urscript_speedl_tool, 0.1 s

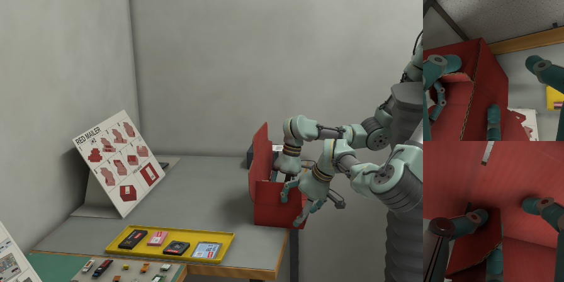R 197 714 1767, -24 97 -3, -41 -13 -91, 28, tips 0 -16 148, 41 23 147, 3 1 138. L 222 666 1534, -37 84 41, -20 36 -91, 84, tips 0 50 147, 44 -25 146, -43 -24 147. Base. Camera 1520, -1 28 96, 100 5 0

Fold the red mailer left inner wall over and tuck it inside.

speedl(in_tool([0.000, 0.000, 0.000, 0.00, 0.00, 0.00]), a=5) # right
rq_move(187) # right
set_thumb([0.000, 0.000, 0.000]) # right
set_index([0.000, 0.000, 0.000]) # right
set_middle([0.000, 0.000, 0.000]) # right
speedl(in_tool([-0.039, -0.009, 0.014, -0.04, 0.09, -0.03]), a=5) # left
rq_move(103) # left
set_thumb([0.000, 0.000, 0.000]) # left
set_index([0.000, 0.000, 0.000]) # left
set_middle([0.000, 0.000, 0.000]) # left
set_base([0.000, 0.000, 0.00])
